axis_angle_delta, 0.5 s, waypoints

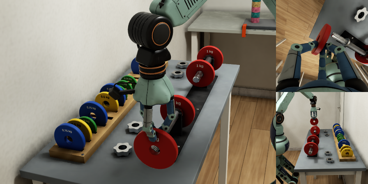R 315 428 168, -1 0 -100, -1 -100 0, 6, tips 0 -21 146, 5 4 145, -5 4 145. Base. Camera 50 1155 635, 35 -84 -42, -93 -36 -6

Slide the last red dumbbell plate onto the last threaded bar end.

position: -0.2 0.2 -1.1; rotation: 1.00 0.01 -0.04 0.3; gripper: 2.8; thumb: 0.0 2.8 -1.7; index: -3.0 -1.9 -3.1; middle: 3.0 -1.9 -3.0
base: 0.0 0.0 0.0
